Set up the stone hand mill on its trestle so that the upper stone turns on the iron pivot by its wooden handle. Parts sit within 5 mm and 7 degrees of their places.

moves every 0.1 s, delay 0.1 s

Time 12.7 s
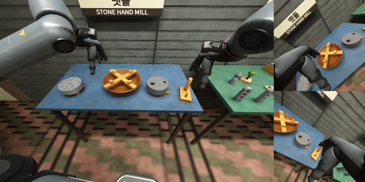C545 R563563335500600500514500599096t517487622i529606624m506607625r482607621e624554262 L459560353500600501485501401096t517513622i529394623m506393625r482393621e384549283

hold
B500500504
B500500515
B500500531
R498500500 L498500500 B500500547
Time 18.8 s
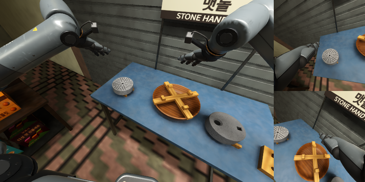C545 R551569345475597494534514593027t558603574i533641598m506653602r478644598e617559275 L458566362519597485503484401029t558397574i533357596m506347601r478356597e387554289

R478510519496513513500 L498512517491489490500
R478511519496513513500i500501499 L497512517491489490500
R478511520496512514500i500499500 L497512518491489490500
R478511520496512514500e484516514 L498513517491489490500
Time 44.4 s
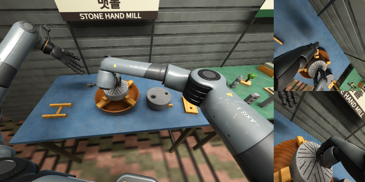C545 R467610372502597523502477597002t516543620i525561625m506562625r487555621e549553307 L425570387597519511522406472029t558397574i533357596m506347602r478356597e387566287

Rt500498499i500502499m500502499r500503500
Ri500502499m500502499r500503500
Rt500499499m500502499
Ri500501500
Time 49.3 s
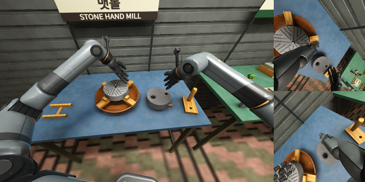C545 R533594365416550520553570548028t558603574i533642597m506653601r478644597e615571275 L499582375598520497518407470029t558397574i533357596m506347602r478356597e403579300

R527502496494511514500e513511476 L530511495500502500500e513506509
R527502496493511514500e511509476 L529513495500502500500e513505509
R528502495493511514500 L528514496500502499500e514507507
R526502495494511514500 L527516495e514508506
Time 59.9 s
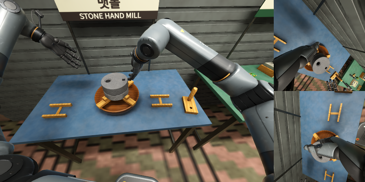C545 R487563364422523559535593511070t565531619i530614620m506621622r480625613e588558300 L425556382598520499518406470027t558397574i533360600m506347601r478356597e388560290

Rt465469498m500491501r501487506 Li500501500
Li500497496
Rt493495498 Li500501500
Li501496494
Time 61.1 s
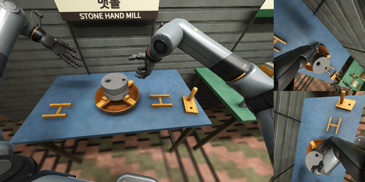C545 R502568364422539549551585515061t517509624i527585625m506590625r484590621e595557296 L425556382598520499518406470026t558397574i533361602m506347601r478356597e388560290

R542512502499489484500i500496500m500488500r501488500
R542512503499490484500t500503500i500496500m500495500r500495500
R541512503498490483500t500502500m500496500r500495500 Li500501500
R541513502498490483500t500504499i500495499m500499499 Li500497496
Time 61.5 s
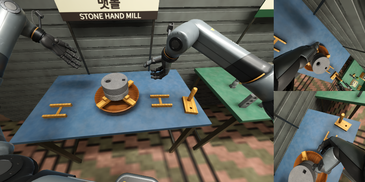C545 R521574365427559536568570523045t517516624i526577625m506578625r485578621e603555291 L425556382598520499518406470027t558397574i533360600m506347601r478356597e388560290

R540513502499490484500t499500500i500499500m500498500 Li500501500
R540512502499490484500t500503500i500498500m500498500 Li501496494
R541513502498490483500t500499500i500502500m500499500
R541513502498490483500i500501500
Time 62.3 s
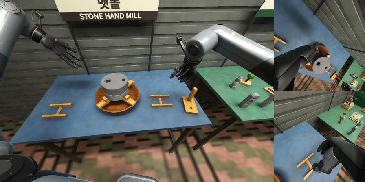C545 R560588366460591513583530547042t517517623i526576625m506576624r485576621e614549280 L425556382598520499518406470027t558397574i533361601m506347601r478356597e388560290

R540515501498490483500
R539516502499490483500
R538516502499490484500
R538517501499491484500
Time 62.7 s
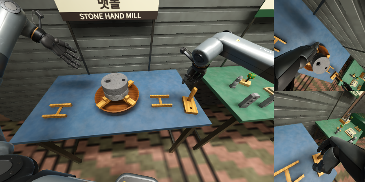C545 R576594367480598507581513558042t517517623i526576625m506576624r485576621e617548276 L425556382598520499518406470027t558397574i533360600m506347601r478356597e388560290

R536518501499491484500 Li500501500
R529517501499492487500 Li500497496
R520513500499494490500 Li500501500
R512509500500496494500 Li501496494
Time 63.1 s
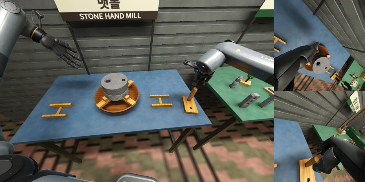C545 R591602367501600503574497568042t517517623i526576625m506576624r485576621e619548272 L425556382598520499518406470026t558397574i533361601m506347601r478356597e388560290

hold
hold
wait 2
Li500501500
R500504499 Li500497496
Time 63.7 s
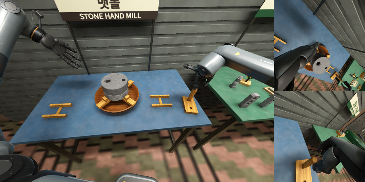C545 R593603367504600504572495569042t517517623i526576625m506576624r485576621e620548271 L425556382598520499518406470027t558397574i533361601m506347601r478356597e388560290

R501514499
R502526500
R501537501
R500543500
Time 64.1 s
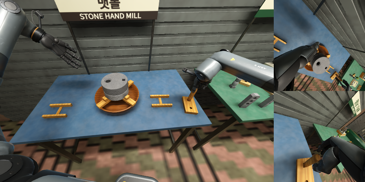C545 R593614367504600503572495569042t517517623i526576625m506576624r485576621e620552272 L425556382598520499518406470027t558397574i533360600m506347601r478356597e388560290

R500542500 Li500501500
R500533500r500496500 Li500497496
R500522499t500507499i500496499m500498499 Li500501500
R500511499t500502500i500498500m500498500r500498500 Li501496494
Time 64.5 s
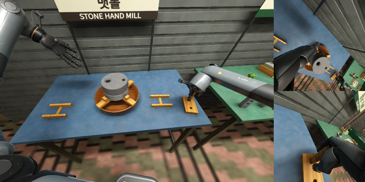C545 R593629367504600504572495569041t517518623i526575625m506575624r485574621e618558273 L425556382598520499518406470026t558397574i533361601m506347601r478356597e388560290

Rt500505500i500497500r500499500
Rt501514498i499492499m500496500
Rt500503500i500497500m500497500r500497500
Rt500502500i500496500m500495500r501494500 L501500501i500501500
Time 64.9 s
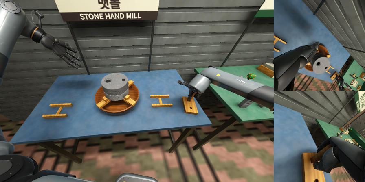C545 R593629367504600504572494569027t517527623i526569624m506572624r485573621e619558274 L425556382598520499518406470027t558397574i533360600m506347601r478356597e388560290

Rt500495501i500498500m500496500 Li500497496
Ri500496500m500496500r501494500
Ri500496500m500496500r501494500
Ri500501500m500496500r501494500
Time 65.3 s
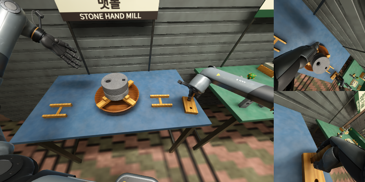C545 R593629367504600504572494569026t517524623i525567625m506567624r486565621e619558274 L425556382598520499518406470027t558397574i533360600m506347601r478356597e388560290

Ri500502500m500496500r501494500
Rm500496500r500494500 Li500501500
Rm500496500 Li500497496
Rt500505500i500498500m500499500r500501499 Li500501500
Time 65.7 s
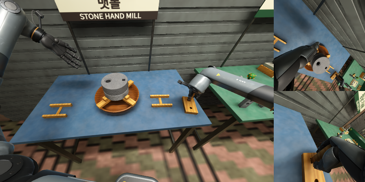C545 R594629367504600504572494569026t517523623i525568624m506563625r486558621e619558274 L425556382598520499518406470026t558397574i533362602m506347601r478356597e388560290

Rt501516496i499492498m500497498 Li501496494
Rt502529491i499485496m500493497r500503500
Rt504534485i498481493m500490495
Rt504532486
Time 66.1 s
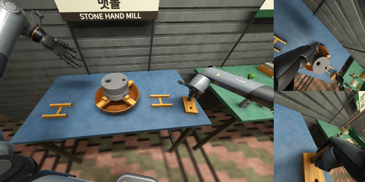C545 R593629367504600504572494569017t517530622i525565624m506562624r486560621e619558274 L425556382598520499518406470027t558397574i533361601m506347601r478356597e388560290

Rt505533486i498479493m500488496r500498500
R501500500 Li500501500
R501496500 Li500497496
R501490500t505533485i498479492m500488495
R500484500
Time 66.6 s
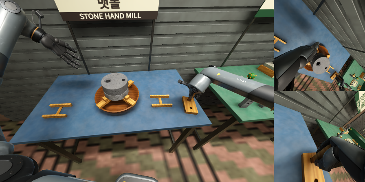C545 R593627367504600504572495569016t516531623i525565624m506562625r486559621e619557273 L425556382598520499518406470027t558397574i533361601m506347601r478356597e388560290

R499485499
R499488500
Li500501500
R501498500 Li500497496
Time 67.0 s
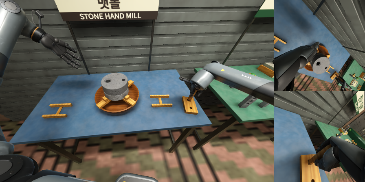C545 R593622367504600504572494569016t516531623i525565624m506562625r486559621e619555273 L425556382598520499518406470027t558397574i533360601m506347601r478356597e388560290

Li500501500
Li501496494
R499499500
R495496503
R489491508500499500500
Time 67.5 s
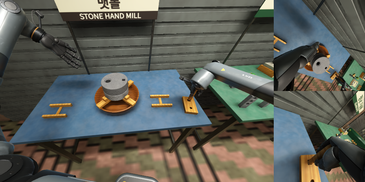C545 R593622367504600504572495569016t516531623i525565624m506562625r486559621e619555273 L425556382598520499518406470027t558397574i533361601m506347601r478356597e388560290

R477485514500498499500
R466480519500498499500 Li500501500
R460477521500498500500 Li500497496
R456477521500497500500t506533485
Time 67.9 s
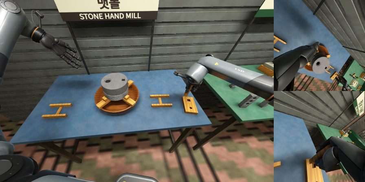C545 R584616373505600504570494571016t516531623i525565624m506562625r486559621e614555280 L425556382598520499518406470027t558397574i533361601m506347601r478356597e388560290

R453478519500497500500
R452479516500497500500
R452479513501497500500
R451479511501497500500 Li500501500
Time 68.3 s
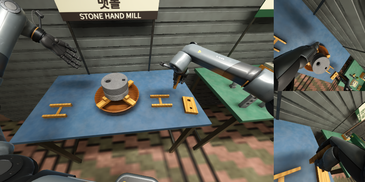C545 R564606381504600503567495574016t517531623i525565624m506562625r486559621e602553292 L425556382598520499518406470027t558397574i533360600m506347601r478356597e388560290

R450480509 Li500497496
R450481506500498500500 Li500501500
R449481504500497499500e465494515 Li501496494
R449481502501497499500e463495515
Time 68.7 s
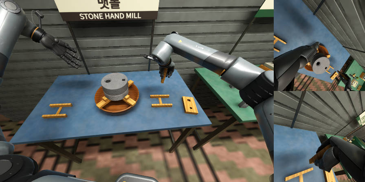C545 R542597385504600504565494576016t517531623i525565624m506562625r486559621e588549301 L425556382598520499518406470026t558397574i533361601m506347601r478356597e388560290

R449481499501497500500
R449482496500497500500
R448483494500497500500
R449483492500497500500 Li500501500
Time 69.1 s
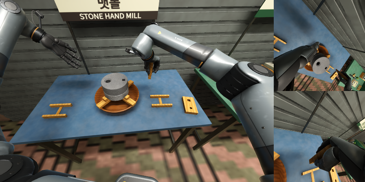C545 R516588384505600504561494579016t517531623i525565624m506562625r486559621e567545307 L425556382598520499518406470027t558397574i533360600m506347601r478356597e388560290

R449484490501497500500 Li500497496
R450485487501497500500
R452488485500497500500
R455491484t507533485m500488494e465489494
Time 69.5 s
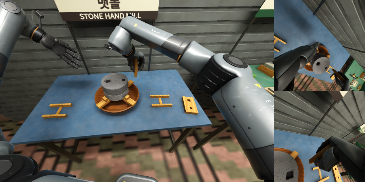C545 R494582379505600505557493582016t517531623i525565624m506562625r486559621e550541307 L425556382598520499518406470027t558397574i533360600m506347601r478356597e388560290

R466495486500498501500
R478497490 Li500501500
R491499495 Li500497496
R498500499500500500500 Li500501500
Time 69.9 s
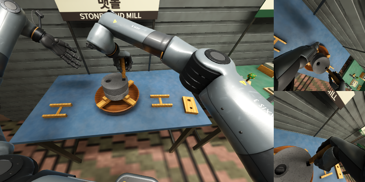C545 R481580375504600505555494583016t518531623i525565624m506561624r486559621e543538305 L425556382598519499518406470027t558397574i533360601m506347601r478356597e389560290

Li501496494
hold
hold
R502503499500498501500
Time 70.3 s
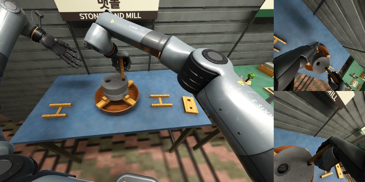C545 R480580374505600505555494583016t518531623i525565624m506561624r486559621e541538305 L425556382598520499518406470027t558397574i533360601m506347601r478356597e388560290

R503507499499495501500
R504510500499495502500 Li500501500
R503511500499495502500t504533485m500489495 Li500497496
R501511500
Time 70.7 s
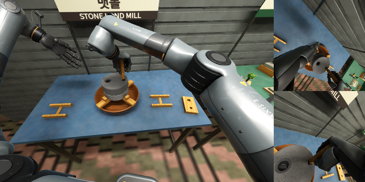C545 R481583374502600504550496586016t518531623i525565624m506561624r486559621e546541306 L425556382598520499518406470026t558397574i533361602m506347601r478356597e388560290

R500511500
R500515499
R500520499
R500524499 Li500501500
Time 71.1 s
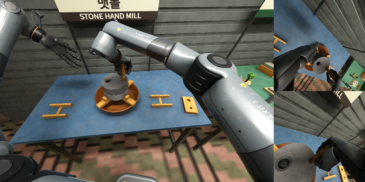C545 R481587374502600504549496587016t518531623i525565624m506561624r486559621e547542307 L425556382598520499518406470027t558397574i533360600m506347601r478356597e388560291

R500526500 Li500497496
R500523500 Li500501500
R500522499 Li501496494
R500523499
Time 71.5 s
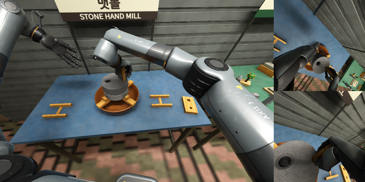C545 R481592375501600505549495587016t518531623i525565624m506561624r486559621e547545308 L425556382598520499518406470026t558397574i533362602m506347601r478356597e388560291

hold
hold
hold
R500517500 Li500501500
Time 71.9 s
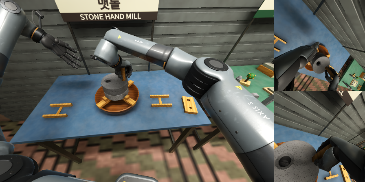C545 R481592375501600505549495587015t518531623i525565624m506561624r486559621e547544308 L425556382598520499518407470027t558397574i533360600m506347601r478356597e388560291

R500511501 Li500497496
R500505501
R500499501
hold
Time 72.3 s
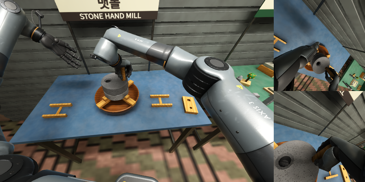C545 R481591374502600504549496587016t518531623i525565624m506561624r486559621e547543307 L425556382598520499518406470027t558397574i533360600m506347601r478356597e388560290

R501499500
Li500501500
Li500497496
Rt502525491i499484495m500492497 Li500501500
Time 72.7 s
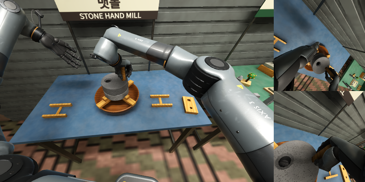C545 R481591374502600503549496587016t518531623i525565625m506561624r486559621e547544307 L425556382598520499518406470026t558397574i533362602m506347601r478356597e388560290

Rt501509498i500495499m500497499 Li501496494
Rt500499500i500501500m500501500r500501500
Rt500499500i500501500m500501500r500502500
Rt500499500i500502500m500502500r500503500
R500500500t500499500i500502500m500502500r500503500
Rt500495500i501505500m500507500r499507500 Li500501500
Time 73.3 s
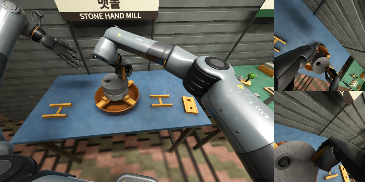C545 R481591374502600504549496587021t518528623i525568625m506563625r486560621e547543307 L425556382598520499518406470027t558397574i533360600m506347601r478356597e388560290

Rt500491500i501508500m500510500r499512500 Li500497496
Rt499492500i500505500
Rt499496500i500501500
Ri500499500
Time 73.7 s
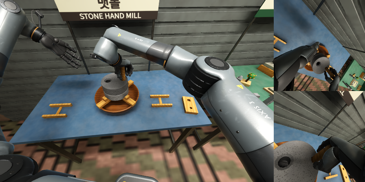C545 R481591374502600504549496587036t517521623i526574625m506572625r485571621e547543307 L425556382598520499518406470027t558397574i533361601m506347601r478356597e388560290

Rr500501500
R500498500t500498500i500502500m500502500r500503500 Li500501500
R500489500t500496500i500504500m500504500r500504500 Li500497496
R500476500
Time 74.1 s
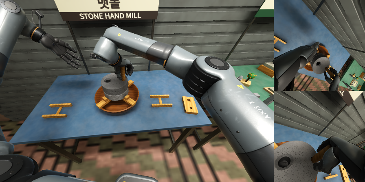C545 R481589374502600503549496587040t517518623i526575625m506575625r485575621e547542307 L425556382598520499518406470026t558397574i533362602m506347601r478356597e388560290

R500461500r500502500
R502451499e497481497
R507450497 Li500501500
R515457495
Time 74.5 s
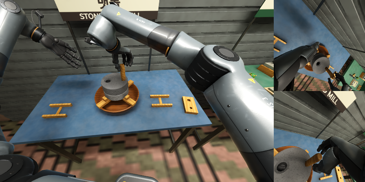C545 R482570374502600504549496587045t517516623i526577625m506577625r485577621e547534305 L425556382598520499518406470027t558397574i533360600m506347601r478356597e389560290

R529470491 Li500497496
R543484487
R551493485
R551496484
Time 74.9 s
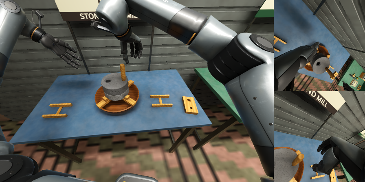C545 R499560369501600504548496587045t517516623i526577625m506577625r485577621e565530305 L425556382598520499518406470027t558397574i533360600m506347601r478356597e388560290

R541498487
R528499490e528494491
R514500495e515493493 Li500501500
Li500497496
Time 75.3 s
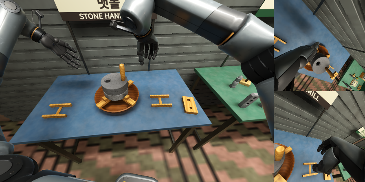C545 R512559365501600504549496587045t517516623i526577625m506577625r485577621e578529301 L425556382598520499518406470027t558397574i533361601m506347601r478356597e388560290

L499500500
hold
R501500499
R501500499 Li500501500
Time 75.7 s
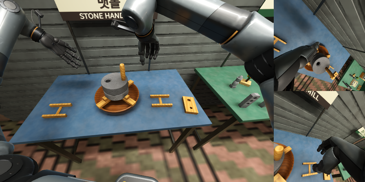C545 R512559364502600504549496587045t517516623i526577625m506577625r485577621e578528301 L425556382598520499518406470027t558397574i533360600m506347601r478356597e388559290

Li500497496
hold
hold
hold
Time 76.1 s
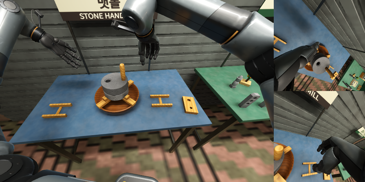C545 R512559364502600504549496587045t517516623i526577625m506577625r485577621e578529301 L425556382598520499518406470027t558397574i533360600m506347601r478356597e388559290

L501500500
Li500501500
hold
hold
Li501495494
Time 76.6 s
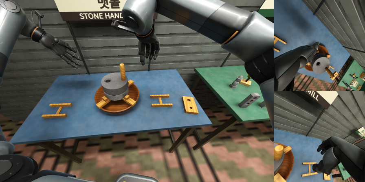C545 R512559364502600504549496587045t517516623i526577625m506577625r485577621e578529301 L425556382598520499518406470025t558397574i533363603m506347601r478356597e388559290

hold
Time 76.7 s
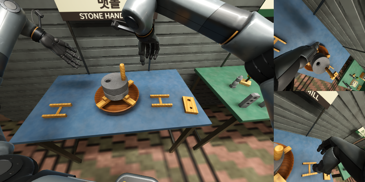C545 R512559364502600504549496587045t517516623i526577625m506577625r485577621e578529301 L425556382598520499518406470026t558397574i533363603m506347601r478356597e388559290

hold
hold
Li500501500
Li500497496
Li500501500
Li501495494
hold
hold
hold
Li500501500
hold
hold
Li501496495
done
